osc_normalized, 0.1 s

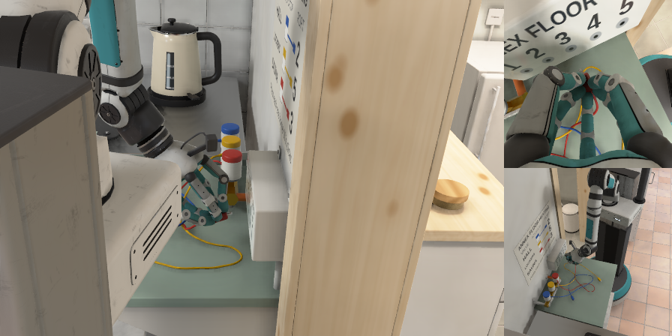R 480 -53 94, 6 -63 -78, -43 69 -59, 15, tips 0 -19 146, 12 -3 146, 10 11 146, -9 10 144, -11 -4 146. Base. Camera -324 -282 625, 87 18 -46, 23 -97 6

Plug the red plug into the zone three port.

[-0.011, 0.013, -0.052, 0.115, -0.035, -0.063, 0.68, 0.000, 0.000, 0.000, 0.000, 0.000, 0.000, 0.000, 0.000, 0.000, 0.000, 0.000, 0.000, 0.000, 0.000, 0.000, 0.000, 0.000, 0.000]
